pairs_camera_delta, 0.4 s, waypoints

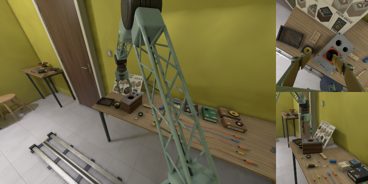R -138 1 966, 3 82 57, 100 -1 -3, 99. Base. Head -24 32. Camera 722, 0 -84 -54

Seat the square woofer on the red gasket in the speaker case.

position x=-50 y=-5 z=+8 rotation rx=+2.4 ry=-23.3 rz=-19.0 | base forward=+0 left=+0 turn_left=+0.0
